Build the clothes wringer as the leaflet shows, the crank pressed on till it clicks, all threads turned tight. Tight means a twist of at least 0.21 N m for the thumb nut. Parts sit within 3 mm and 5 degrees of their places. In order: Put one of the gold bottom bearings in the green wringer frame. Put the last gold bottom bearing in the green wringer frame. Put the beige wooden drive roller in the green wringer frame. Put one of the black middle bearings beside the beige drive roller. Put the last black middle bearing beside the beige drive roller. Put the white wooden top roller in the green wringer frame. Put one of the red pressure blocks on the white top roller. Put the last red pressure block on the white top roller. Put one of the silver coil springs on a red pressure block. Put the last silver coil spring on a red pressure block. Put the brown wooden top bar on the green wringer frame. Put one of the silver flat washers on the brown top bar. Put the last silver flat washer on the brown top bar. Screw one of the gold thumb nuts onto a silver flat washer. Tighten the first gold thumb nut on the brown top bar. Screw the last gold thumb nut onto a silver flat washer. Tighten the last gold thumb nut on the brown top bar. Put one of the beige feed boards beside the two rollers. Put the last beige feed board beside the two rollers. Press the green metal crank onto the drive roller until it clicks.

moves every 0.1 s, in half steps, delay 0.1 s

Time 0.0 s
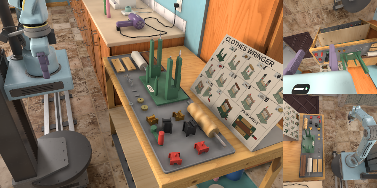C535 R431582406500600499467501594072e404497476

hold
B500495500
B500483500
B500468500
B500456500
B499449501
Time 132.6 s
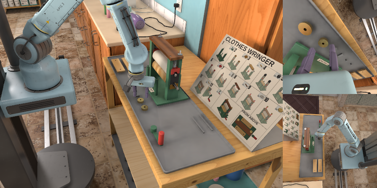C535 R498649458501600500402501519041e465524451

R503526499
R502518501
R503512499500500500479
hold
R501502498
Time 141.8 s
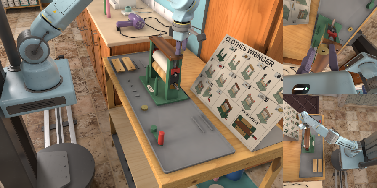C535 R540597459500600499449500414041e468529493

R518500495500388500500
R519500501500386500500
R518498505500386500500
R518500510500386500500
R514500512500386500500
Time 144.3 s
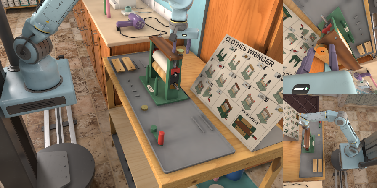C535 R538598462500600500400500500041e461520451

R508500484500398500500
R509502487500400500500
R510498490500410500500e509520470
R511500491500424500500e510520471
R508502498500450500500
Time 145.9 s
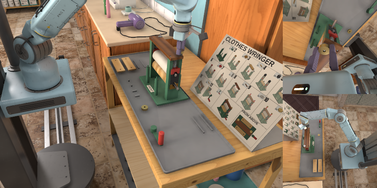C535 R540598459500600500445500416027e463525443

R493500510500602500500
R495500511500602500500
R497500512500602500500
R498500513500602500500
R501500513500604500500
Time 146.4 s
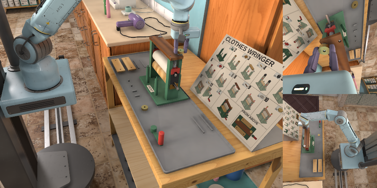C535 R539598462501600500400501493027e462521450

R504500512500604500500
R507500512500606500500
R508500510500608500500e506502523
R512500508500608500500
R511500505500610500500
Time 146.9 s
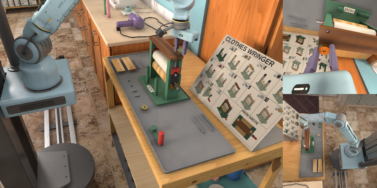C535 R540598465501600500440501580027e463520458

R513500502500612500500
R514500500500614500500
R514500497500612500500
R512500493500612500500
R511500491500612500500
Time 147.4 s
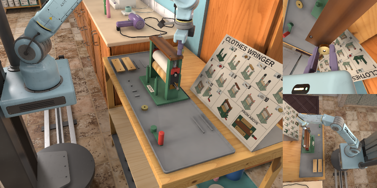C535 R544598466501600500540500592027e465522466

R510500490500612500500
R506500487500614500500
R505500486500614500500
R500500486500612500500
R497500486500612500500
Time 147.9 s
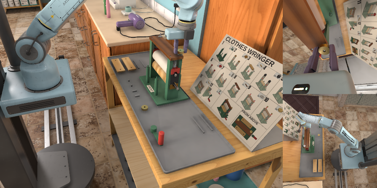C535 R546598463501600499600499509027e467524473

R495500487500612500500
R492500487500614500500
R490500490500614500500e499502523
R488500492500612500500
R486500495500614500500
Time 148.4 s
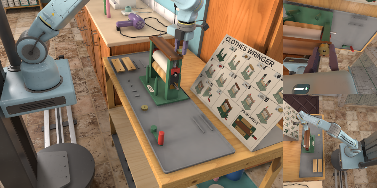C535 R544598460501600499556499417027e468526481

R485500497499614502500
R486500500499610502500
R486500503500604500500
R489500505500590500500
R493500503500558500500
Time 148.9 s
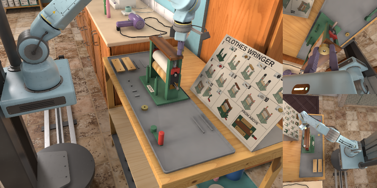C535 R541598459501600500457500410027e468528490

hold
hold
R498500499500500500500
hold
R498500499500500500514
hold
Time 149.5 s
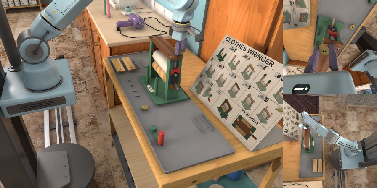C535 R540598460501600500435500424027e468529493

hold
hold
R500500500500496500500
R502500494500474500500e504502498
R503500488500444500500
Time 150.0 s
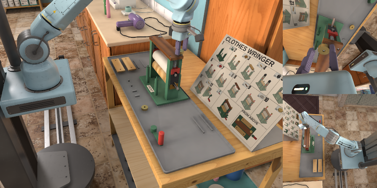C535 R540597459501600500442500419041e468529493

R508500488500416500500
R514500493500396500500
R519500501500388500500
R519500503500386500500
R517498507500386500500
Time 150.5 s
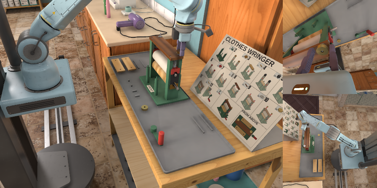C535 R543598458501600499521499402041e468527486

R518500510500384500500
R513500513500386500500
R509500516500386500500
R505500518500386500500
R504500519500384500500
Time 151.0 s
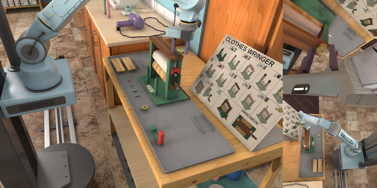C535 R547598461501600499596499473041e469526477

R499500519500386500500
R495500518500386500500
R492500516500386500500
R487500515500386500500
R483500510500386500500
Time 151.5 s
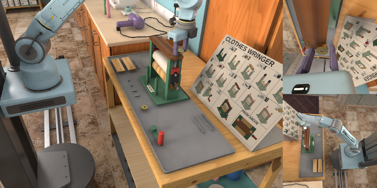C535 R545598466501600500561499579041e467523470

R483500508500386500500
R481500504500384500500
R481500499500386500500
R482500495500388500500
R483500493500390500500
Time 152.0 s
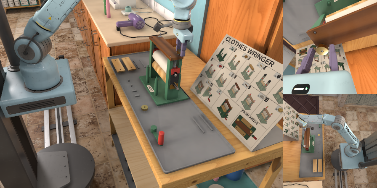C535 R541598467501600500469500595041e464521464

R485498490500392500500
R487500487500390500500
R492500483500394500500
R495500482500396500500
R498500482500394500500
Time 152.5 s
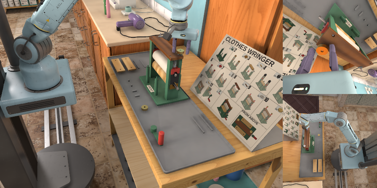C535 R538598463500600500403500523041e461519455

R501500484503394499500
R506500485503396499500e504514462
R508500484500400500500e508518464
R511502488500402500500e510518468
R511500491500414500500e509518470
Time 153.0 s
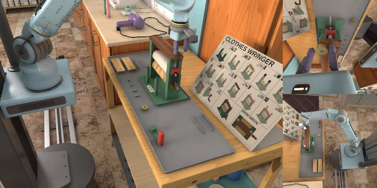C535 R539598459500600500433500426041e462523444

R510500492500430500500
R507500500500458500500
R506500509500486500479
hold
hold
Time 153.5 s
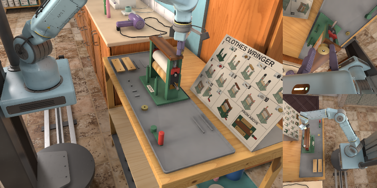C535 R541598459500600500461500408035e464526442

hold
hold
hold
R500500500500504500490
R496500502500528500500
R495500504500558500500
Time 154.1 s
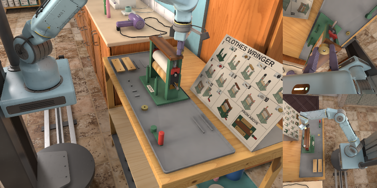C535 R541598459500600500460500409028e464526442

R493500507500580500500
R492500509500596500500
R493500510500602500500
R495500511500602500500
R498500513500604500500
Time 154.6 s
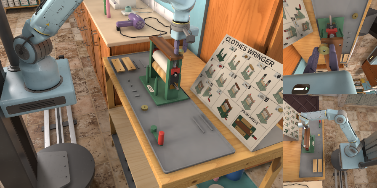C535 R539598461500600500408500461028e462522447

R501500513500602500500
R502500511500602500500
R505500511499606502500e504500527
R508500510499608502500e506502526
R509500508500608500500
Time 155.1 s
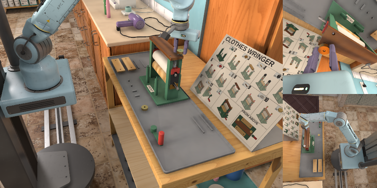C535 R539598464501600500416500555028e462520455

R510500507500608500500
R512500503500610500500
R513500502500612500500
R513500499500614500500
R512500496500614500500
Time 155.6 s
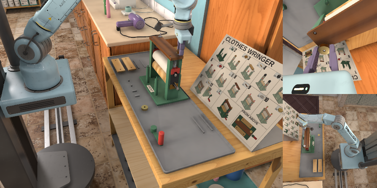C535 R542598466501600500504500600028e464521464

R512500493502612501500
R510500490502614501500
R508502488500614500500
R505502486500614500500
R502502487500614500500
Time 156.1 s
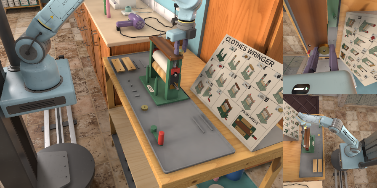C535 R545598464501600500590499544028e467524471

R499502487500614500500
R496502488500612500500e502506518
R493502488500612500500e501504520
R491502489500614500500
R490502490500614500500
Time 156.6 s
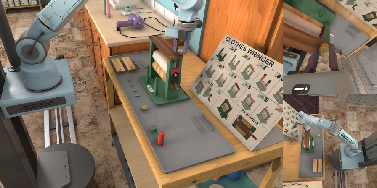C535 R545598460501600499582499443028e468525478

R487502494502612501500
R486502495502614501500
R486502500499614502500
R487500501499608502500
R488500504500600500500
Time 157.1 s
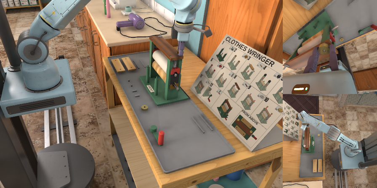C535 R542598459501600500488500401028e468527487

R491500503500584500500
R496500502500544500500
R499500502500514500500
R500500500
hold
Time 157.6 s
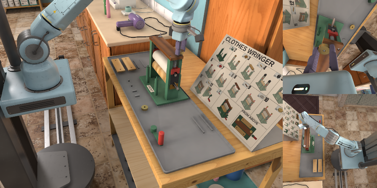C535 R540598460501600500435500424028e468529494

R500500500500500500513
hold
hold
hold
R501500498500490500500e504504505
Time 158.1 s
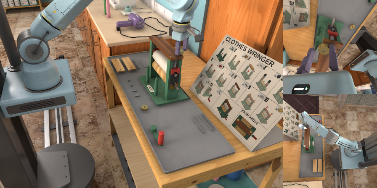C535 R540598460501600500435500424041e468529494

R501500491500464500500e503502495
R503502488500436500500
R510500490500410500500
R516498494500394500500
R519500501500386500500
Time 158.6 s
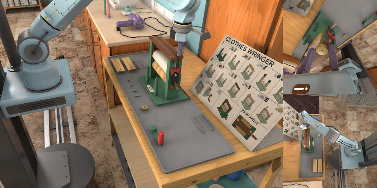C535 R541598458500600499485500401041e468528490

R519500503500386500500
R517500507500386500500
R515500510500386500500
R512500515500384500500
R509500518500386500500
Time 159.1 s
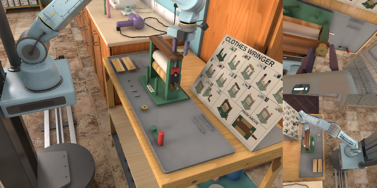C535 R546598459501600499580499440041e469527480

R507500519500386500500
R502500518500386500500
R497500519500384500500
R493500517500386500500
R490500515500386500500
